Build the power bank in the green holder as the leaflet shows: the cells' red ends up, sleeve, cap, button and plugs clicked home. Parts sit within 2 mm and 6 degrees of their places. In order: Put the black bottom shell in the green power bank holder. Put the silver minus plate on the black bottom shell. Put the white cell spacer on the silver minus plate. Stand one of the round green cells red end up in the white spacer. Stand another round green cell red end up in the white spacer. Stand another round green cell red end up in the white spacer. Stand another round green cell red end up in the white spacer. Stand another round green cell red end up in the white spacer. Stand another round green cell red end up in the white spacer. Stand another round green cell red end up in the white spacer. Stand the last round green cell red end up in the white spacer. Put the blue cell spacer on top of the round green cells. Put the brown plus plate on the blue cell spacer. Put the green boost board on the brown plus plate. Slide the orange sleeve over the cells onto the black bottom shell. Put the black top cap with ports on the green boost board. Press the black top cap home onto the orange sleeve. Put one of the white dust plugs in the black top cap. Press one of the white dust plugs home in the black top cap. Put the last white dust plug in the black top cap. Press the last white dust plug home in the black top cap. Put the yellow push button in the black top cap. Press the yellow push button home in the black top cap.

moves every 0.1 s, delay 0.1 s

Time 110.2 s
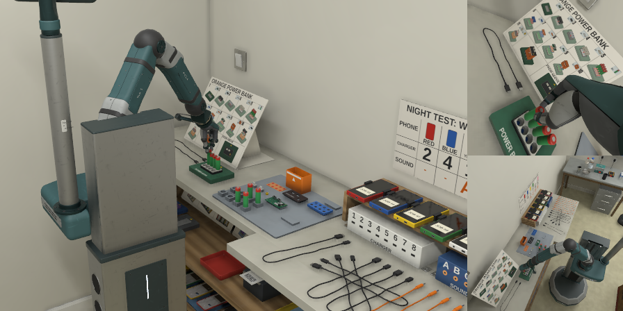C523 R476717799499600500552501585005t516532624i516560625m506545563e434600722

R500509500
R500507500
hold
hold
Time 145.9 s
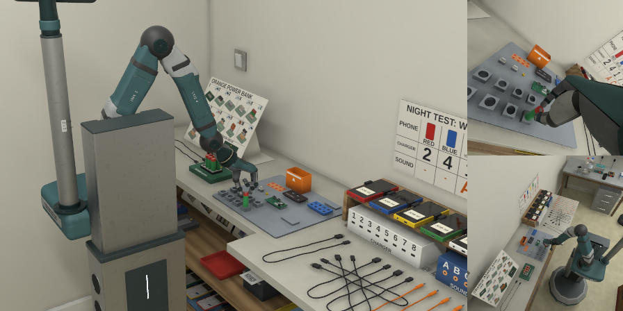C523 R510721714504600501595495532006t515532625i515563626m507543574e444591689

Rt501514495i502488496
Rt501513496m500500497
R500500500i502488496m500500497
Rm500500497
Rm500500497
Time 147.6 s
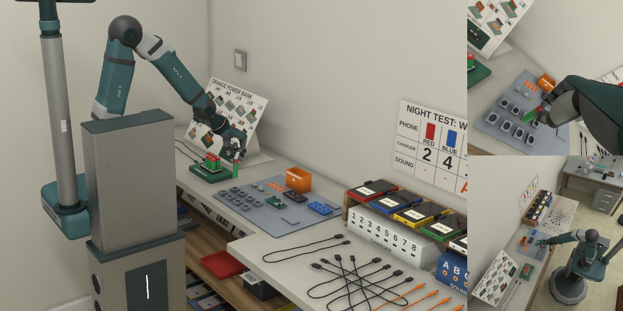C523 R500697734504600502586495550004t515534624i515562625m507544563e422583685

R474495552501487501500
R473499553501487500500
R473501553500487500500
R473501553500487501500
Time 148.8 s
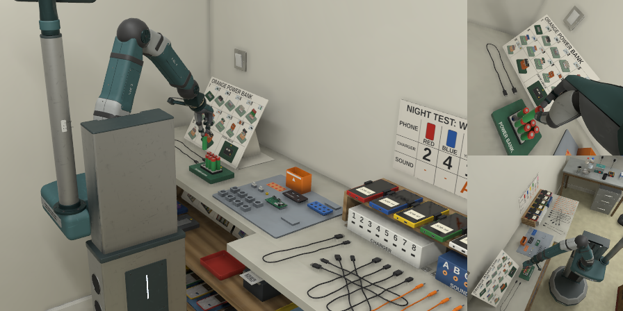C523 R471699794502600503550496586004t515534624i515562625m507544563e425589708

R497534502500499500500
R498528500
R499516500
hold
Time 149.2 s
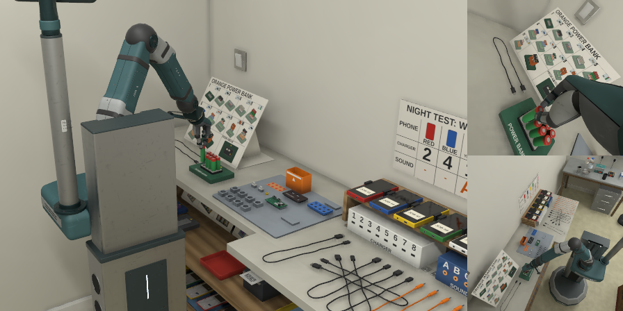C523 R470712796502600503549496587004t515534624i515562625m507544563e429595716

hold
hold
R501501500502501500500
R503501500503502499500
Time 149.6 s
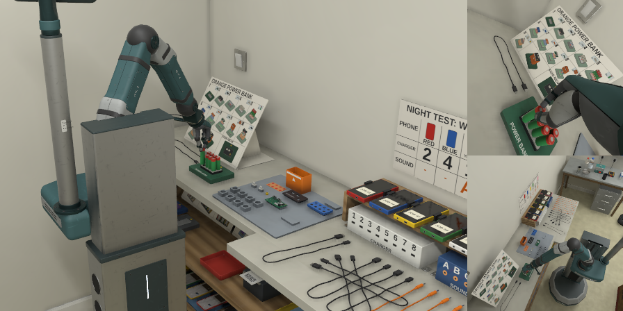C523 R470714796502600503549496587004t515534624i515562625m507544563e430595717

R504501499503502499500
R503501499503502499500
R502503499503501499500
R502504499502501499500
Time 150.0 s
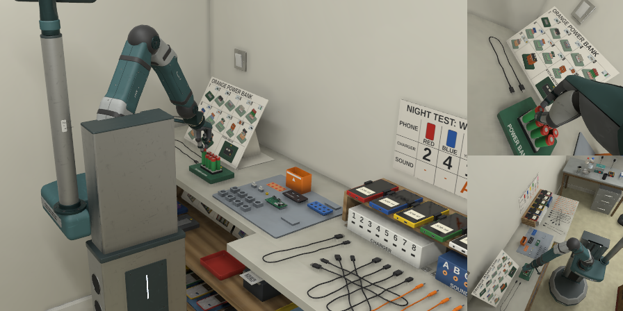C523 R471714796503600508551491586004t515534624i515562625m507544563e430596717

R502505500
R501506500
hold
hold
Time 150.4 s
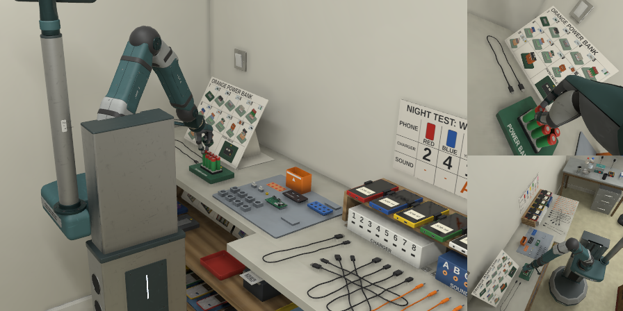C523 R472717796504599510552489585004t515534624i515562625m507544563e431597719

hold
Rt500506498i501494498
R500500500t501500500i500499500
Rt500498500i500502500
Rt500497500i500503500
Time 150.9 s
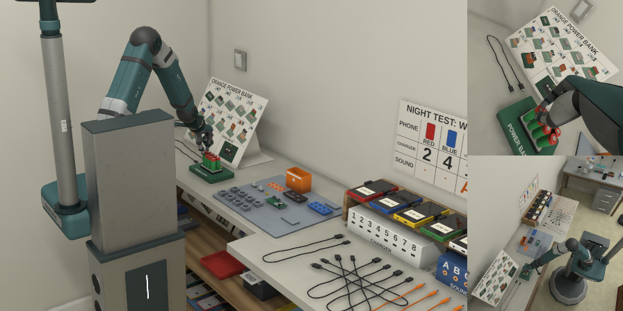C523 R472717796504599510552489585005t515533624i515562625m507544563e431597719

Rt500498500
Rt500497500i500501500m500500503
Rm500499507
Rt500498500m499499508
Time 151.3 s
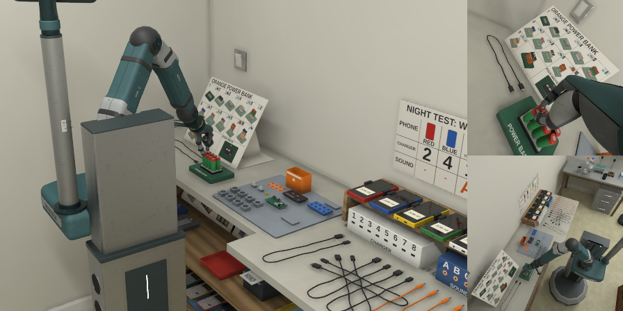C523 R472717796504599510552489585009t515531624i515565625m507544564e431597719

hold
Rm499500504
Rm500500502
Rm500500502
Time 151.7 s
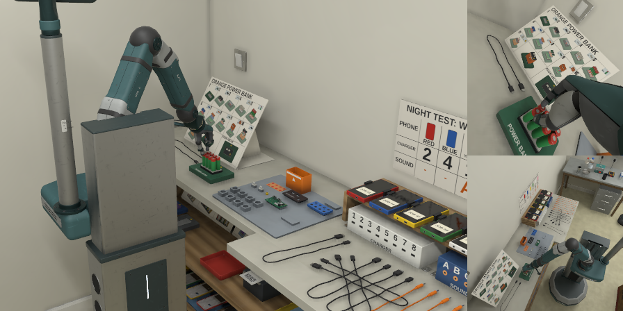C523 R472717796504599510552489585010t515529624i516565625m506543572e431597719

R500497500t500487500i500512500m500501502
R500490500t500486500i500513500
R500486500
R500485499
R500489500
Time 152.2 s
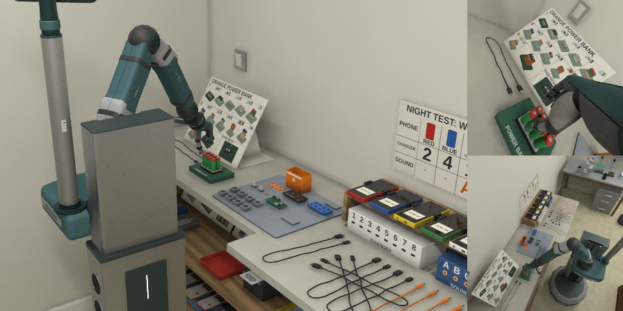C523 R472713796504599510552489585029t515517624i516577625m506544574e430595717

R500494500
hold
hold
hold
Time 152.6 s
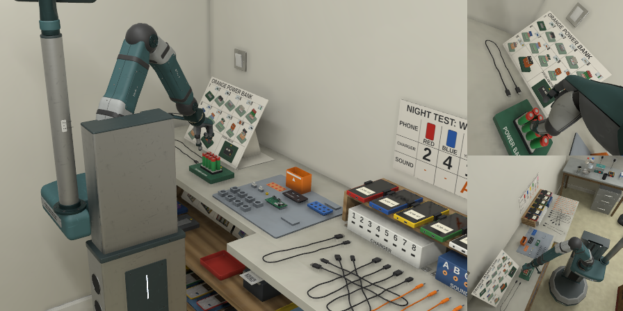C523 R472710796504599510552489585031t515515624i516578625m506544574e429594715

B497500500
B487500500
B473500500
B459500500
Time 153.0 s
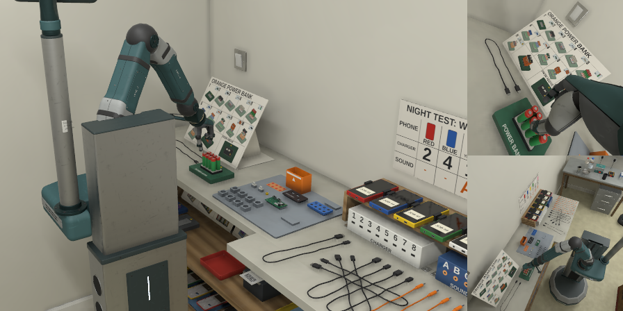C523 R473711793505599510551490585031t515515624i516578625m506544574e430594713

B449500499
B442500499
B440500500
B440500500
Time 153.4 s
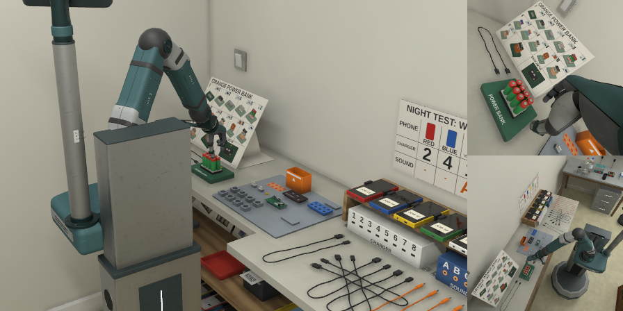C523 R486710774504599510552489585031t515515624i516578625m506544574e442594696

B444500500
B452500500
B464500500
B478500500
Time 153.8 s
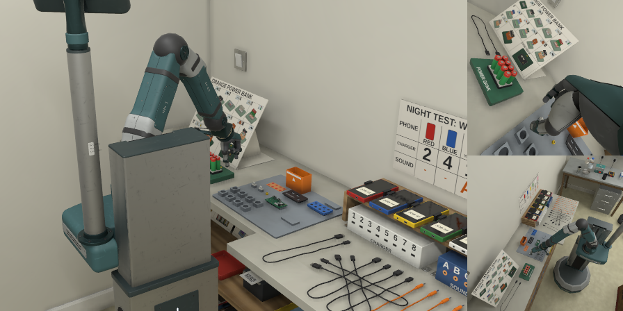C523 R499710755504599510552489585031t515515624i516578625m506544574e455594676

B491500500
hold
hold
hold
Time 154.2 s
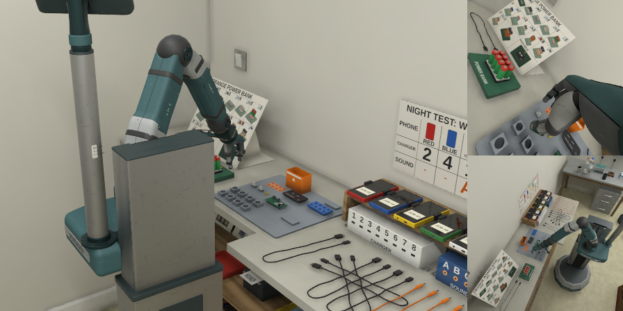C523 R501710752504599510552489585031t515515624i516578625m506544574e458594671

hold
hold
R502500499
R513502493499502500500
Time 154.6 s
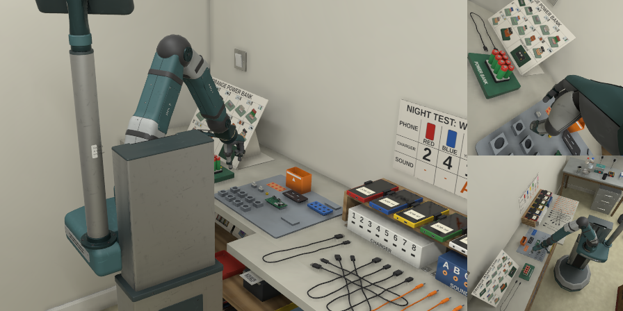C523 R501710752504599510552489585031t515515624i516578625m506544574e458594671

R525505486499505500500
R537507481498507500500
R545508477498508500500
R548509474498509500500
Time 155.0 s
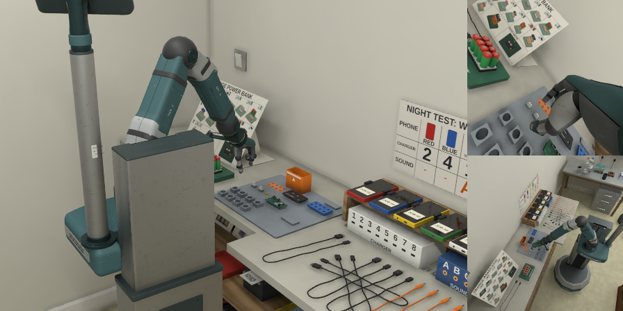C523 R513712746505600507558491581031t515515624i516578625m506544574e462595671

R549509473497509500500
R549509473497508500500
R550509473497508499500
R550509473498508499500
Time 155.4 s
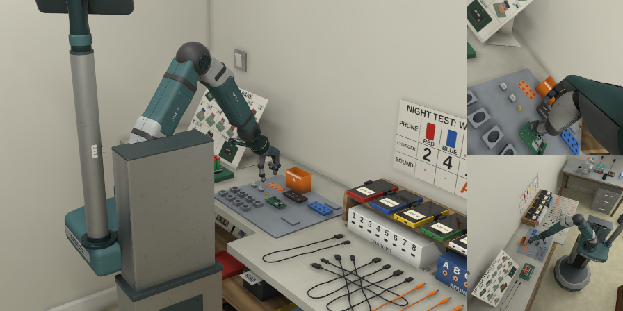C523 R533717735506600502569494573031t515515624i516578625m506544574e471598669

R549508473498508500500
R549508473497508500500
R549509473497507500500
R549509473498507500500
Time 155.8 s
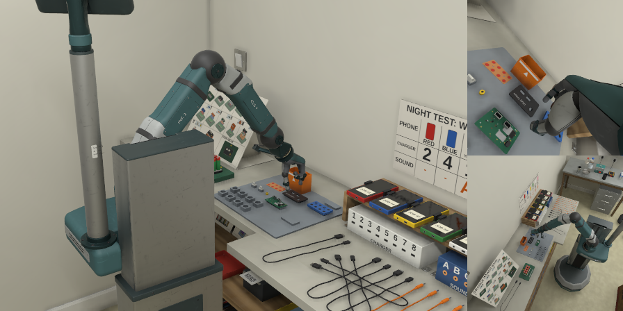C523 R554720724505600498577497564031t515515624i516578625m506544574e481604668

R547509474498507500500
R536512479498505500500
R524514486
R512509493
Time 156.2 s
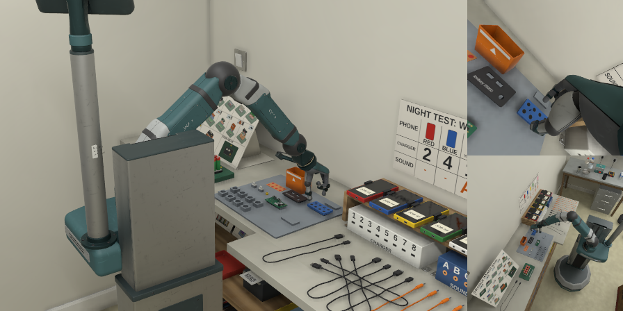C523 R571725715504600495582500558031t515515624i516578625m506544574e491611665

R504503497
R500500498500500500500
hold
hold
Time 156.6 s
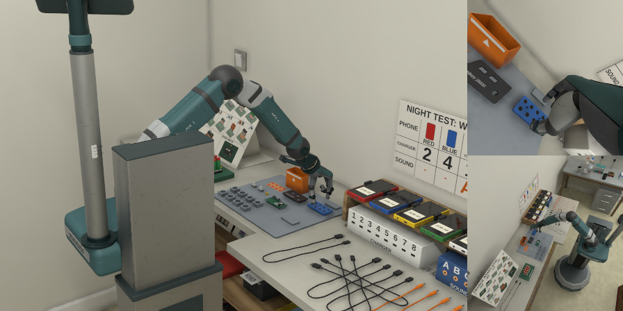C523 R573727713504600494582500557031t515515624i516578625m506544574e494614665

R499506500
R499512500
R500514500
R500512500
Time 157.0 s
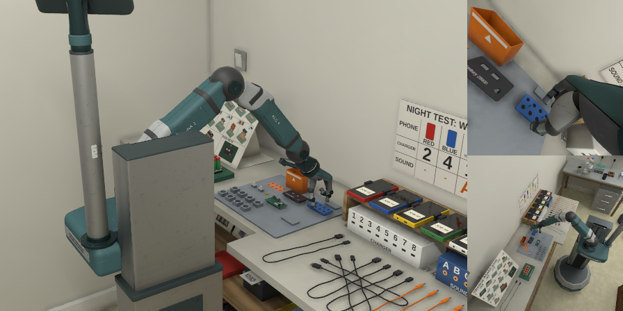C523 R573730713504600494582500557031t515515624i516578625m506544574e495615666

R500511500
R500510500
hold
R500501500
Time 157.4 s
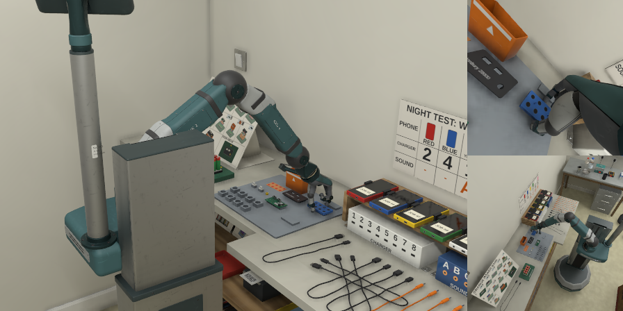C523 R573735713504600494582500557031t515515624i516578625m506544574e496618667

hold
hold
Rt500506500i500495500
hold
Rt500506500
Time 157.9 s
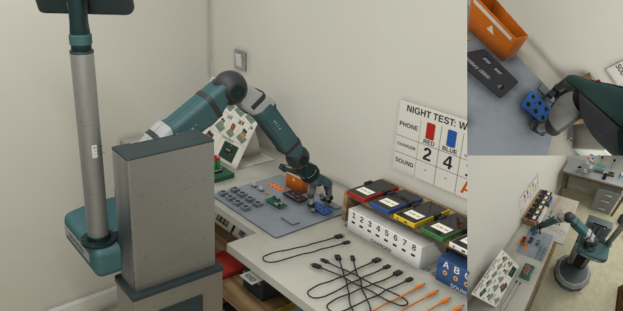C523 R573735713504600494582500557029t515516624i516577625m506544574e497618667

Rt500501500i499500500
Rt500505499i500495499m500500499
Rt501510498i501490498m500500497
Rt501512498i502487498
